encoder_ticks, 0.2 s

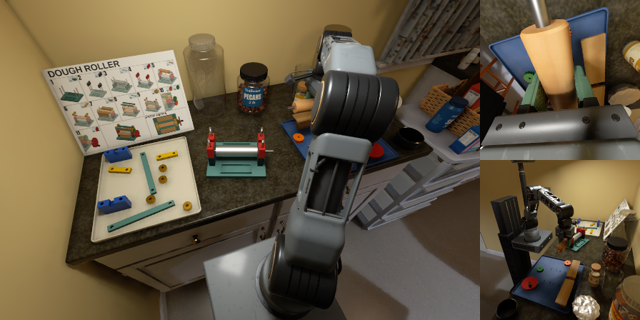R joints 33 26 78 0 76 -118, 483 -279 175, 0 -1 -100, 100 -9 0, 39. Torso joints 520. Base. Camera 12 142 602, 59 -20 -78, -32 -95 0
2428,2345,2932,2046,2910,705,39,520,0,0,2048

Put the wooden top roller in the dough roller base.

2369,2279,3008,2049,2906,793,29,520,0,0,2048
